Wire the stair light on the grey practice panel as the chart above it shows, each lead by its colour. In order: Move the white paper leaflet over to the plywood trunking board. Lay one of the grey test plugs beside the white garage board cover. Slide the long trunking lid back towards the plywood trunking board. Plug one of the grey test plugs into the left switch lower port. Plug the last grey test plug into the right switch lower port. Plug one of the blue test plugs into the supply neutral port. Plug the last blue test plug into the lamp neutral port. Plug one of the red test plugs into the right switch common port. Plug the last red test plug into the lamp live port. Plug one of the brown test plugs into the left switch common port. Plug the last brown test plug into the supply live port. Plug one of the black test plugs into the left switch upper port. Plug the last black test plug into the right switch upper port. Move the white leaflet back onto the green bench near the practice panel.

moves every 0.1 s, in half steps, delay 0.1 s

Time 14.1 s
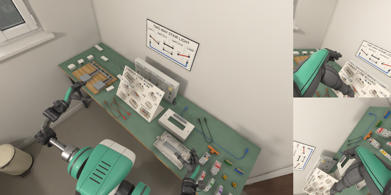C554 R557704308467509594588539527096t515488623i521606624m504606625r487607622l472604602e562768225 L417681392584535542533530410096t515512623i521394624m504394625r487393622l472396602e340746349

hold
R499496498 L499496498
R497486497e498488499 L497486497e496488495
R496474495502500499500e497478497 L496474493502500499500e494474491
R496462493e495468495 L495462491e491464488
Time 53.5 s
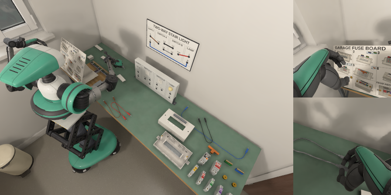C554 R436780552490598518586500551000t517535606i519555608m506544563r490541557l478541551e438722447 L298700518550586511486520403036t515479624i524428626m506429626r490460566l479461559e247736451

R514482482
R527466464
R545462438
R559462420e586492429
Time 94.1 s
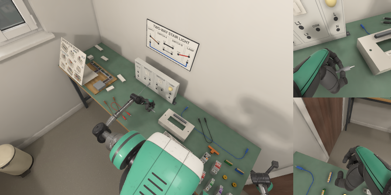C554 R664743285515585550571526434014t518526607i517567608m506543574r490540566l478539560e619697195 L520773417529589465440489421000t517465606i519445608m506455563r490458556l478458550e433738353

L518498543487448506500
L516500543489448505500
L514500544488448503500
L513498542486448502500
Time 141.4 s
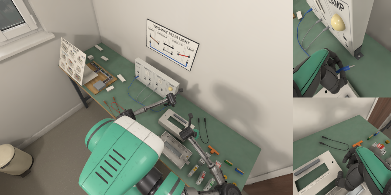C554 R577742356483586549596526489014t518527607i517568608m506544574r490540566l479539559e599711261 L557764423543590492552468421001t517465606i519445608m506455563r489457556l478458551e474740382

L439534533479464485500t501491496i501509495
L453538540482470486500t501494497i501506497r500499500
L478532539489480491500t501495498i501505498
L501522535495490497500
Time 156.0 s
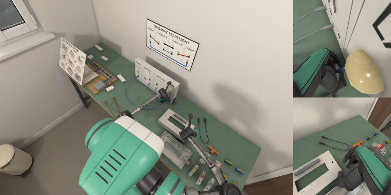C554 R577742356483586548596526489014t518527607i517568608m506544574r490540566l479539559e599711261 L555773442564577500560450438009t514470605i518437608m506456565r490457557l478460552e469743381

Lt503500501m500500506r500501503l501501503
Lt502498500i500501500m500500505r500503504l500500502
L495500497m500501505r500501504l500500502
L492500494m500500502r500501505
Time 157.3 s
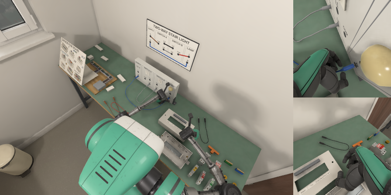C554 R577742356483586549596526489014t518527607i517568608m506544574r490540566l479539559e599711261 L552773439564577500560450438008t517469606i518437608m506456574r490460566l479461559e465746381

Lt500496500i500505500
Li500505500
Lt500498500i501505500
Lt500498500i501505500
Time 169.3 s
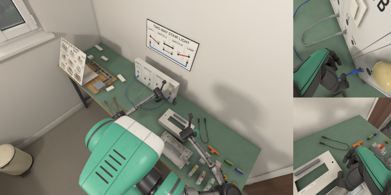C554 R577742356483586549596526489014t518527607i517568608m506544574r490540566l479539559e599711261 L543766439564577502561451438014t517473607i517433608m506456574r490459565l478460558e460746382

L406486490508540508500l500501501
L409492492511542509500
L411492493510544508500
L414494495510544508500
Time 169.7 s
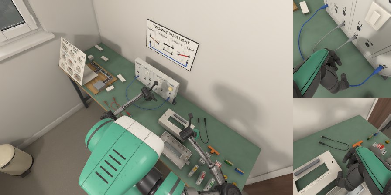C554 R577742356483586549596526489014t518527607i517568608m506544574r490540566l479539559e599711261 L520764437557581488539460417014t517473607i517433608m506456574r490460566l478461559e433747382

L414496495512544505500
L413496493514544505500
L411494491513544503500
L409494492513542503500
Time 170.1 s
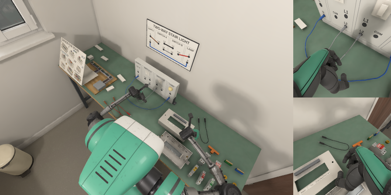C554 R577742356483586549596526489014t518527607i517568608m506544574r490540566l479539559e599711261 L501763435549585479511470405014t517473607i517433608m506456574r490460566l478461559e411741377

L411494491511538501500
L415496492509534502500
L428496493508526500500
L443498495506518500500
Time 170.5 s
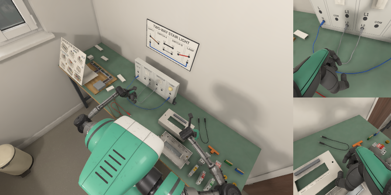C554 R577742356483586549596526489014t518527607i517568608m506544574r490540566l479539559e599711261 L485762433543587474489476403014t517473607i517433608m506456574r490460566l478461559e399738369

L464500495502510501500
L485500498
hold
hold
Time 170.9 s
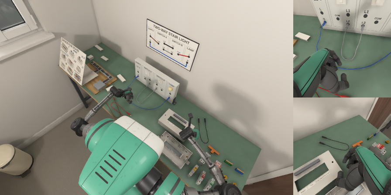C554 R577742356483586549596526489014t518527607i517568608m506544574r490540566l479539559e599711261 L479762432541587473483478404014t517473607i517433608m506456574r490460566l478461559e396739363

hold
B499492500
B498480500
B497466500
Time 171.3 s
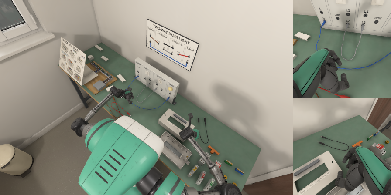C554 R578742355483586548596525489014t518527607i517568608m506544574r490540566l479539559e601711259 L480763430541587473483478404014t517473607i517433608m506456574r490460566l478461559e398739361

B497458500
B496456500
B497461500
B497472500
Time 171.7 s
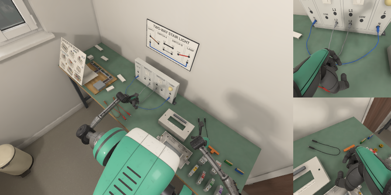C554 R593743339483585549596526489014t518527607i517568608m506544574r490540566l479539559e614711245 L494761415541588474483479404014t517473607i517433608m506456574r490460566l478461559e410739348

B499486500
L492504508
hold
hold
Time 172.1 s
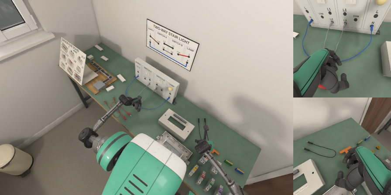C554 R594742338483586548596526489014t518527607i517568608m506544574r490540566l479539559e616711243 L496762414541587473483478404014t517473607i517433608m506456574r490460566l478461559e413739345

hold
hold
hold
hold
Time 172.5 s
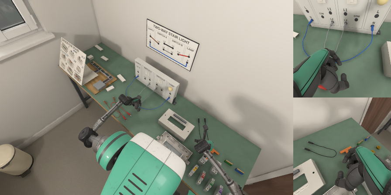C554 R594742337483586549596526489014t518527607i517568608m506544574r490540566l479539559e616711243 L496762414541587473483478404014t517473607i517433608m506456574r490460566l478461559e413739345

hold
L477504500502508499500
L455508496506518498500
L438514492508528498500
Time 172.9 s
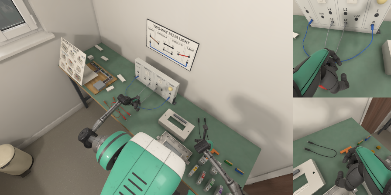C554 R594743338483586548596526489014t518527607i517568608m506544574r490540566l479539559e616711243 L491763414540588472477480405014t517473607i517433608m506456574r490460566l478461559e411739342

L429514492510536497500
L426516495512542497500
L424516496513544494500
L424516494512546492500
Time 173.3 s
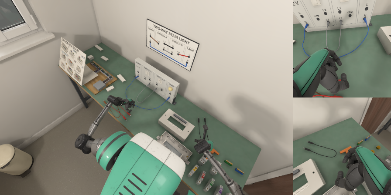C554 R594742338483586549596526489014t518527607i517568608m506544574r490540566l479539559e616711243 L476766412534589469450489414014t517473607i517433608m506456574r490460566l478461559e409741334

L426516493512546492500
L428522493511542493500
L434526495509536494500
L455532496505524496500
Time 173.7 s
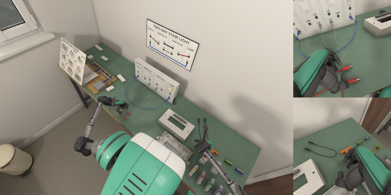C554 R594742338483586549596526489014t518527607i517568608m506544574r490540566l479539559e616711243 L462770411530590467429498430014t517473607i517433608m506456574r490460566l478461559e408741332

L475532499502512499500
L489522499500506500500
hold
hold
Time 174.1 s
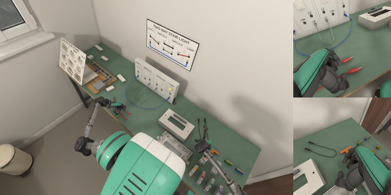C554 R594742338483586548596526489014t518527607i517568608m506544574r490540566l479539559e616711243 L457775411528590466422500437014t517473607i517433608m506456574r490460566l478461559e409742332

hold
L509508487
L516518475
L519530470501502502500
L518534474
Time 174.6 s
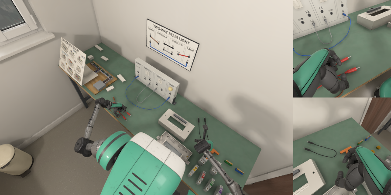C554 R594742338483586548596526489014t518527607i517568608m506544574r490540566l479539559e616711243 L458777408528590466423500437014t517473607i517433608m506456574r490460566l478461559e409743330

L512534482
L506532490
L503524495
L501514498
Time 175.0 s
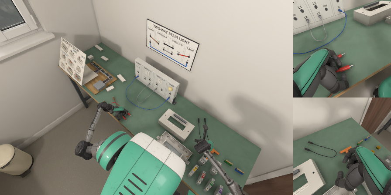C554 R594742338483586548596526489014t518527607i517568608m506544574r490540566l479539559e616711243 L461785404527590466422500438014t517473607i517433608m506456574r490460566l478461559e410745326

hold
L500502500
hold
hold
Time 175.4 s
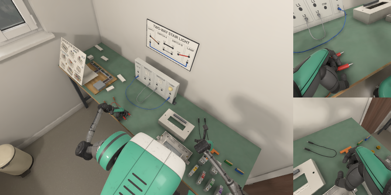C554 R594742338483586549596526489014t518527607i517568608m506544574r490540566l479539559e616711243 L461786404527590466422500438014t517473607i517433608m506456574r490460566l478461559e410746326

Lt500495500i501505500
hold
Li501505500
Li500505500
Li500505500
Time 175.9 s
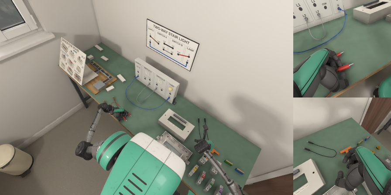C554 R594742338483586549596526489014t518527607i517568608m506544574r490540566l479539559e616711243 L461786404527590466422500437007t518469606i518438608m506456574r490460566l478461559e410746326

Lt499498500i500505500
Lt500497500i501505500
Lt500496500i501505500
Lt500499499i500502499
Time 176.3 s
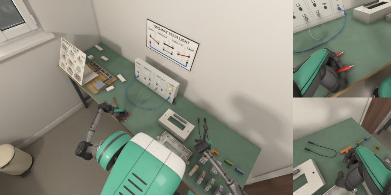C554 R594742338483586549596526489014t518527607i517568608m506544574r490540566l479539559e616711243 L461786404527590466422500437002t518467607i519443608m507456574r490460566l478461559e410746326

Lt501495497i501505497m500500498r500499498l501500499
Lt501491495i502508494m500500497r500500497l501500497
Lt500493496i501506496m500500497r500500497
L500496500t500497498i500503498m500500497r500500497l501500497
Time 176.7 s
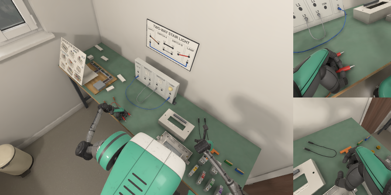C554 R594742338483586548596526489014t518527607i517568608m506544574r490540566l479539559e616711243 L461787404527590466422500437001t518466606i519444607m507456572r490460564l479461558e410746326

L500492500t500498499m500500497r500500497
L500484500m500500497r500500497l501499498
L500474500m500500497r500500497l500500498
L500466500
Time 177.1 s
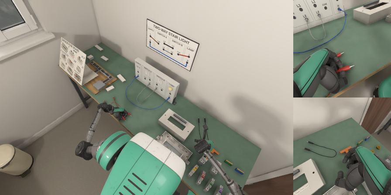C554 R594742338483586548596526489014t518527607i517568608m506544574r490540566l479539559e616711243 L461784404527590466422500437001t518466606i519444607m507456568r490460560l479460554e410745326

L500464500m500500497r500499497l500500498
L500470500
Lm500500497l500499499
hold
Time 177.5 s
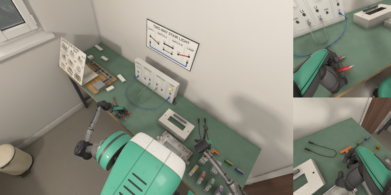C554 R594742338483586549596526489014t518527607i517568608m506544574r490540566l479539559e616711243 L461778404527590466422500437001t518466606i519444607m507456565r490459557l479460552e409744326

Lm500499498r500499499l500499499
hold
hold
L492478508r499498499l500499500
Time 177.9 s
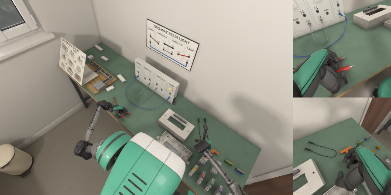C554 R594742338483586548596526489014t518527607i517568608m506544574r490540566l479539559e616711243 L461778404527590466422500438001t518466606i519444607m507455562r490458556l478459551e409744326

L484454517502498499500
L474434526503496497500
L467424532507492494500
L463418539509488494500e490482517
